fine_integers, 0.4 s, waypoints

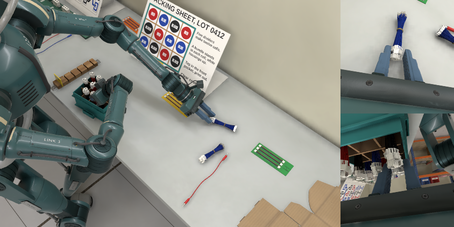R 245 163 113, -59 40 -70, -56 -83 0, 24. L 687 131 24, 74 -36 -57, -43 -90 0, 24. Base. Camera 543 -728 1132, -1 62 -78, 100 1 0
24543,16283,11259,-25873,7887,10821,2379,68749,13053,2437,25517,-5764,13257,2378,0,0,0

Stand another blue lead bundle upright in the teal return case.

24629,16360,11096,-25935,7941,10808,1379,68707,13061,2310,25536,-5767,13221,1378,-11,-8,0
